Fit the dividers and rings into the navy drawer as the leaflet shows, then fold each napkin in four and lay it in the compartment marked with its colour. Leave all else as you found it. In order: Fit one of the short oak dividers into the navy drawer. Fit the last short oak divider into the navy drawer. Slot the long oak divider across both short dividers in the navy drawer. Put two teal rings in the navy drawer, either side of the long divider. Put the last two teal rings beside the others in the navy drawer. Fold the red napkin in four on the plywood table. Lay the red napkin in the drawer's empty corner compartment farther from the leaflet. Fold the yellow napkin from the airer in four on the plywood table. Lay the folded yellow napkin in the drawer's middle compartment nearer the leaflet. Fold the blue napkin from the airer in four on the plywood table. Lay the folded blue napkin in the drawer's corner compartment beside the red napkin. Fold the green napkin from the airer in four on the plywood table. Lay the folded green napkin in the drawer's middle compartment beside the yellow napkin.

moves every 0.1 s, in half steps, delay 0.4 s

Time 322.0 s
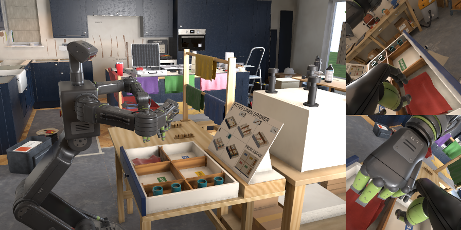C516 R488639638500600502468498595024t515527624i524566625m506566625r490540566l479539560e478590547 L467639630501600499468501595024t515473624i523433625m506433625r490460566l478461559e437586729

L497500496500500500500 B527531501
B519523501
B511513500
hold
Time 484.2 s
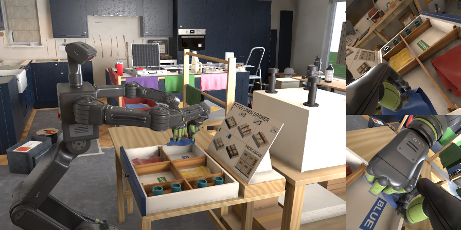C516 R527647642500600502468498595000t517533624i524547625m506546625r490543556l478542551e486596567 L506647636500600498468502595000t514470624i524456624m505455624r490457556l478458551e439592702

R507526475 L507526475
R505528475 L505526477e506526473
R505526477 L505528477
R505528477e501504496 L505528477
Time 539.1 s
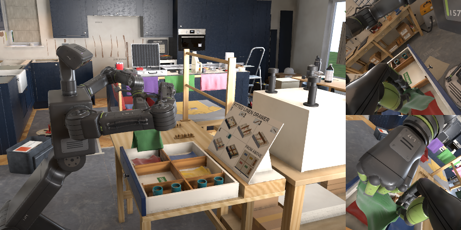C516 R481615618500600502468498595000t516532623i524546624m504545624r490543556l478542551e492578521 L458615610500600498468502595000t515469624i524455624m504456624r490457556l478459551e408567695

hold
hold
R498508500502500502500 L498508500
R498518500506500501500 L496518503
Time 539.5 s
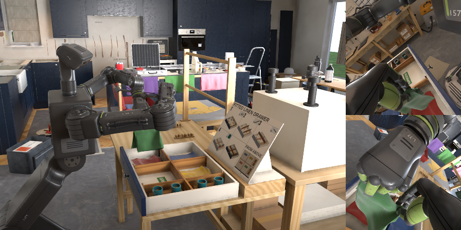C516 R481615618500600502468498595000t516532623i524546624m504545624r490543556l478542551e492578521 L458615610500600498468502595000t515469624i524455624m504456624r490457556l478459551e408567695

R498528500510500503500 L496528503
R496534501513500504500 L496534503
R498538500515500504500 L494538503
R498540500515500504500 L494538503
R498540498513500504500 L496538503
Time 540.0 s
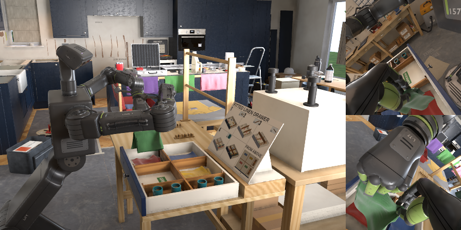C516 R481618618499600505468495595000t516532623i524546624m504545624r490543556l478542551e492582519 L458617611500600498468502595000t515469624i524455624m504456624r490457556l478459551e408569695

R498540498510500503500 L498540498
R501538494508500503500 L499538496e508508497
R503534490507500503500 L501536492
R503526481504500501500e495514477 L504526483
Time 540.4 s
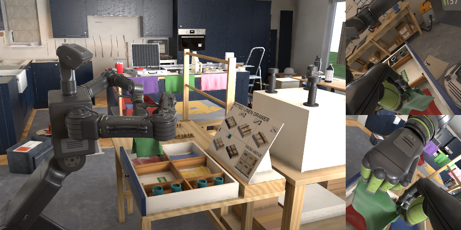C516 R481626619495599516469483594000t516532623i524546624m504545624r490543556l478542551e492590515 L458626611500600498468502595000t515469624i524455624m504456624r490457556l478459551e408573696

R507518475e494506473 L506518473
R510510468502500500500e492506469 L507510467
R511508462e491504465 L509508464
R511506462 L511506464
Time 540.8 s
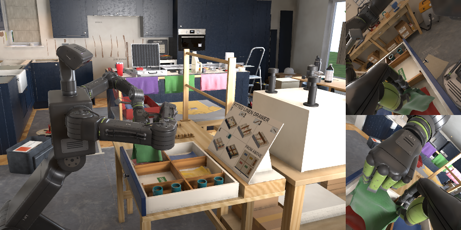C516 R481633618493598521469478593000t516532623i524546624m504545624r490543556l478542551e491596511 L458633610500600498468502595000t515469624i524455624m504456624r490457556l478459551e410575695

R509506462498500500500 L509506464
R509504464496500499500 L509502462
R511506464 L509506462
R511506464496498499500 L511506462
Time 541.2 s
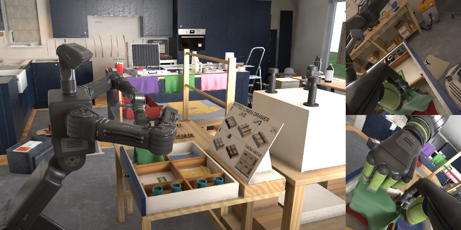C516 R483635611493597522470477593000t516532623i524546624m504545624r490543556l478542551e489597503 L460635603500600498468501595000t515469624i524455624m504456624r490457556l478459551e417574690

R509506464494498499500 L511506464
R509508464494500499500 L509508464e528492470
R509510466494500499500 L509512464500500498500e526492472
R509514466494500499500 L509514466e528498468
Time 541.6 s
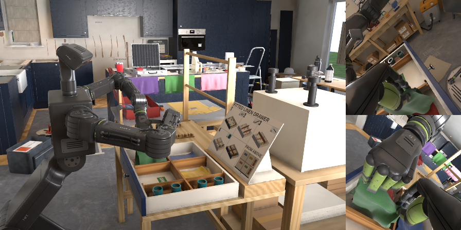C516 R486636603494598520470479593000t516532623i524546624m504545624r490543556l478542551e487597497 L463636595500600498468501595000t515469624i524455624m504456624r490457556l478459551e424573685

R509516466493500497500 L509516466e526500470
R507518467493500497500 L507518467
R508516469493500497500 L508518469
R508516471 L508516471
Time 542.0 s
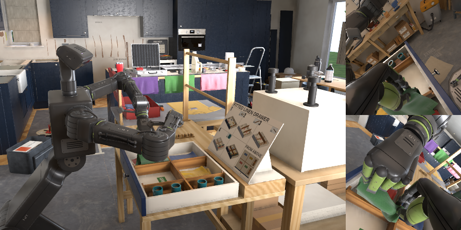C516 R488637595495599515469484594000t516532623i524546624m504545624r490543556l478542551e485596493 L465637588500600498468502595000t515469624i524455624m504456624r490457556l478459551e430572678

R507514475496500499500 L506514473
R505512479496500499500 L505512479
R504510485496500499500 L502510486
R501506492 L501506492
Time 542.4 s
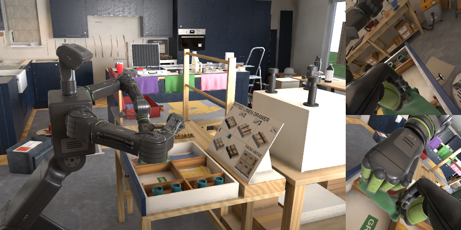C516 R491641588497599511469488594000t516532623i524546624m504545624r490543556l478542551e483597488 L468641581500600498468502595000t515469624i524455624m504456624r490457556l478459551e436574672

hold
hold
hold
hold
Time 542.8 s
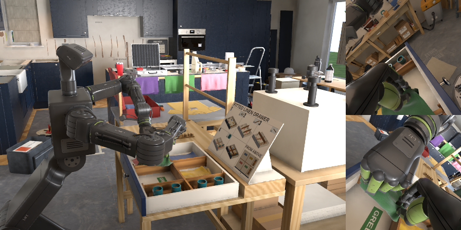C516 R492643584497600509469491595000t516532623i524546624m504545624r490543556l478542551e482597486 L469643576501600498468502595000t515469624i524455624m504456624r490457556l478459551e438575669

hold
R498500502 L496500503
hold
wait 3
R495504495 L495506495
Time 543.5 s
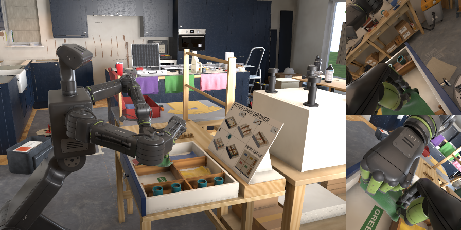C516 R492643584497600509469491595000t516532623i524546624m504545624r490543556l478542551e482597487 L469643576501600498468502595000t515469624i524455624m504456624r490457556l478459551e438575669

R492508487498500500500 L492510487
R493512479 L491512479
R494516475498500498500 L492514475
R496518474498500498500 L497518476
R501520476496500499500 L501522478
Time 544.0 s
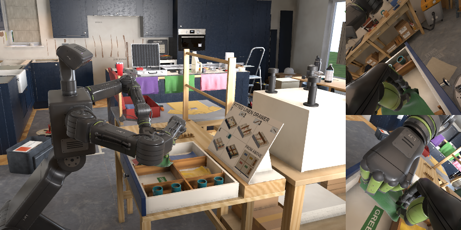C516 R492644583497600508469491595000t516532623i524546624m504545624r490543556l478542551e482597486 L469644575501600498468502595000t515469624i524455624m504456624r490457556l478459551e439575668

R505522477496500499500e492496489 L503522477e514504472
R507524479 L505522477
R507522479498498498500 L505522477500500500500
R505522477496498499500 L505524477
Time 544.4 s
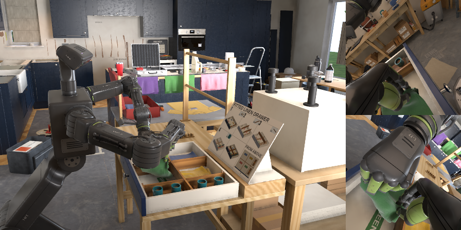C516 R491647577498600506469493595000t516532623i524546624m504545624r490543556l478542551e479598482 L468647570501600498468502595000t515469624i524455624m504456624r490457556l478459551e442576664

R505522477 L505524479
R505524479 L505524479
R505524481498500498500 L505524479
R505524479 L505524481
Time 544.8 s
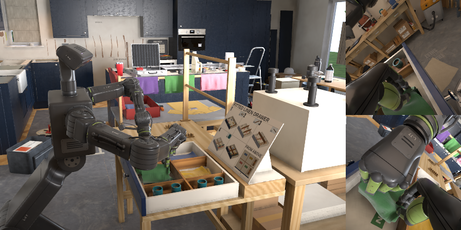C516 R493652572499600504468496595000t516532623i524546624m504545624r490543556l478542551e478598479 L470652565500600498468502595000t515469624i524455624m504456624r490457556l478459551e445579658

R505524479 L505524481
R505524479 L503526479e508530483
R503526481498500500500 L503526479e506542487
R504526483e498504498 L504526483e503548490
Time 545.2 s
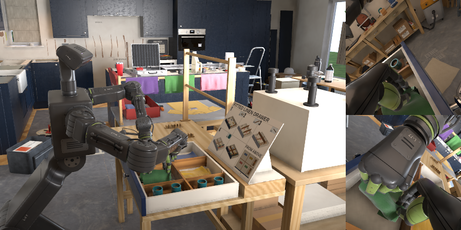C516 R495657568499600503468497595000t516532623i524546624m504545624r490543556l478542551e476599477 L472657560500600499468501595000t515469624i524455624m504456624r490457556l478459551e447582653

R504524485e495502495 L504524485e501544492
R504520487 L502520488e501532492
R501512494 L499514494e501520492
hold
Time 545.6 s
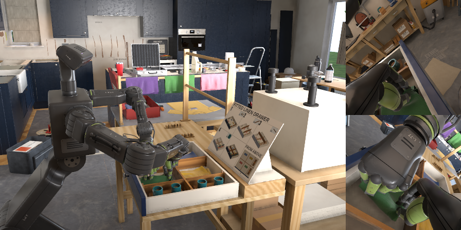C516 R496662563499600502468498595000t516532623i524546624m504545624r490543556l478542551e474600475 L473662556500600498468502595000t515469624i524455624m504456624r490457556l478459551e448591650

R498500502 L498500502
hold
hold
R498494502 L498494500
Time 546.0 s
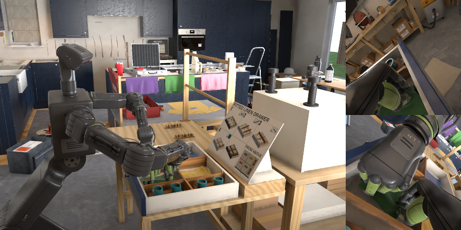C516 R496665562499600502468498595000t516532623i524546624m504545624r490543556l478542551e474601475 L473665554500600498468502595000t515469624i524455624m504456624r490457556l478459551e448595649

R500486502 L498486502e499504504
R500476502 L500478502e497508508
R501470504 L500472502e497502508
R501466504 L500466502
R503464504 L502464502
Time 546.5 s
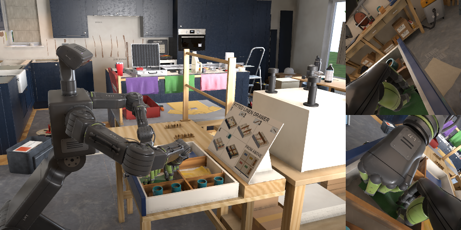C516 R497664562499600502468498595000t516532623i524546624m504545624r490543556l478542551e474600475 L474664554500600498468502595000t515469624i524455624m504456624r490457556l478459551e448596649

R500464502498500498500 L500464502498500500500
R500462502496500499500 L500462500496500499500
R500462500496500499500 L500464500496500499500
R500462498494500499500 L500462498493500497500
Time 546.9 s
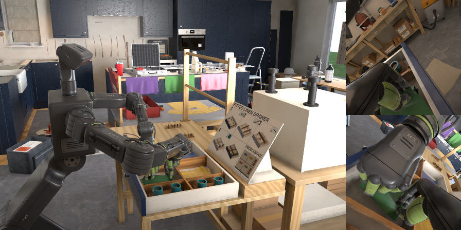C516 R497657562499600502468498595000t516532623i524546624m504545624r490543556l478542551e474598475 L474657555500600498468502595000t515469624i524455624m504456624r490457556l478459551e448594651

R500462498492500497500 L498462498493500497500
R498462500492500497500 L498462498492500497500
R498464498492500497500 L500464498492500499500
R500464498492500497500 L500464498492500497500
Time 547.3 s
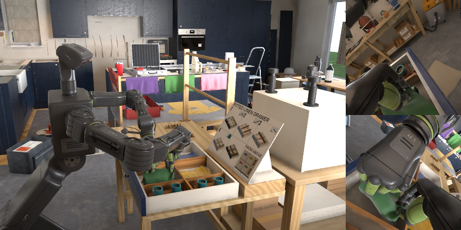C516 R498649562500600499469501595000t516532623i524546624m504545624r490543556l478542551e474595475 L475649554501600496468505595000t515469624i524455624m504456624r490457556l478459551e447591652

R500462498492500497500e505492503 L500464498492500497500e497482508
R498462498492500497500e507478507 L499462496492500497500
R499464496490500497500 L497464496490500497500
R499464496490500497500 L497466496489500495500
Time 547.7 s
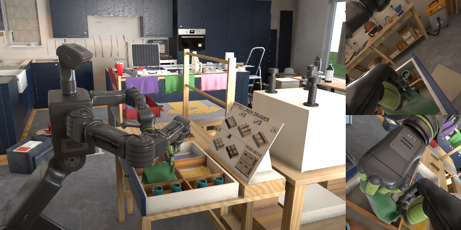C516 R498641561503600493469507595000t516532623i524546624m504545624r490543556l478542551e475592476 L475641553503599490468511594000t515469624i524455624m504456624r490457556l478459551e447589655

R498468498490500497500 L500468498490500497500
R498472498492500497500 L500470498492500497500
R500480498493500497500 L498480498493500497500
R500488498496500499500 L498488498
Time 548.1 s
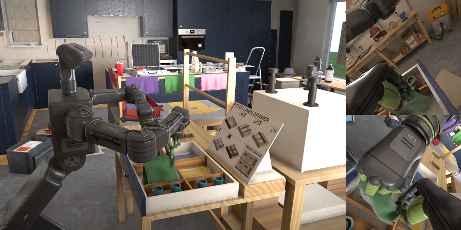C516 R498633560505599486469514594000t516532623i524546624m504545624r490543556l478542551e477588477 L475633552505598483469518593000t515469624i524455624m504456624r490457556l478459551e446586657

R498494500 L498496500
hold
hold
hold
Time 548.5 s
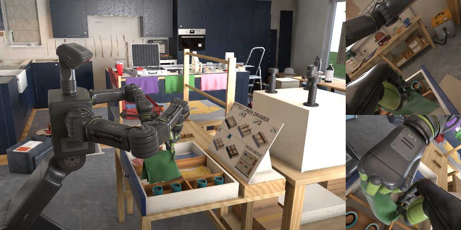C516 R499627559507598481470520593000t516532623i524546624m504545624r490543556l478542551e478586479 L476627551508597477469524592000t515469624i524455624m504456624r490457556l478459551e445586658

hold
hold
hold
hold
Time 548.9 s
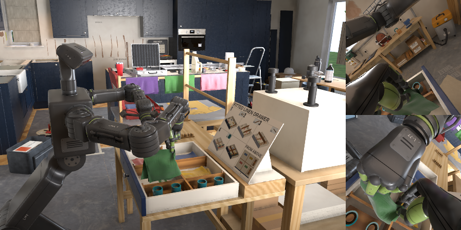C516 R499627559506598481470520593000t516532623i524546624m504545624r490543556l478542551e478586479 L476626551508597477469524592000t515469624i524455624m504456624r490457556l478459551e445586658

hold
hold
hold
hold
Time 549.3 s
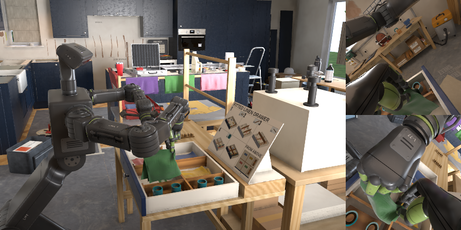C516 R499627559506598481470520593000t516532623i524546624m504545624r490543556l478542551e478586479 L476626551508597477469524592000t515469624i524455624m504456624r490457556l478459551e445586658

hold
hold
R501504496 L499504496
R503508492 L503510490498500500500
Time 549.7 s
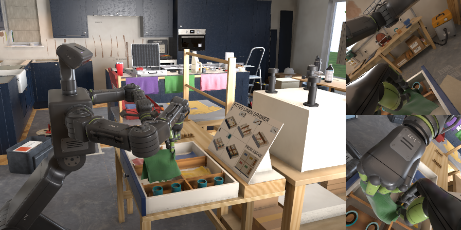C516 R499627559506598481470520593000t516532623i524546624m504545624r490543556l478542551e478586479 L476626551508597477469524592000t515469624i524455624m504456624r490457556l478459551e445586658

R506514485498500498500 L506516483
R507518481 L507520481498500498500
R507524481 L506522483
R504526485498500500500 L504526487
R501530492 L501530492
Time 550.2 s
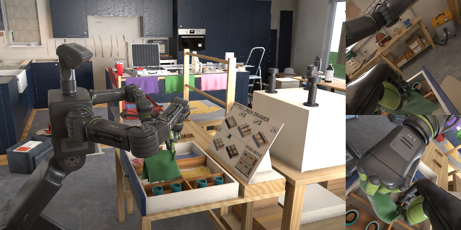C516 R499628558507598481470521593000t516532623i524546624m504545624r490543556l478542551e477587478 L477628550507597477469524592000t515469624i524455624m504456624r490457556l478459551e446587656

R500532498 L500532498
R498532502 L498532502
R497528505 L497530505
R494524513 L494526513
